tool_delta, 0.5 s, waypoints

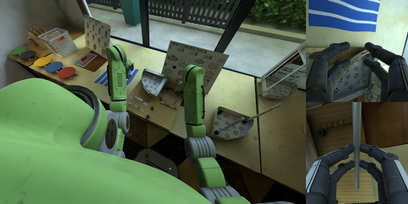R 192 551 407, 8 95 31, 81 12 -58, 6, tips 19 -11 146, 18 11 146, -18 10 146, -18 -12 146. L -172 496 563, -1 85 53, 32 -50 80, 27, tips 18 21 147, 18 -21 147, -18 -21 147, -18 21 147. Base. Camera 673, 0 85 53, 100 0 0

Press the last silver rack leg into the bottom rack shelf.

R538592456462555518494t500530482i500460472m500460472r500539473 L500500500t500500500i500500500m500500500r500500500 B500500500
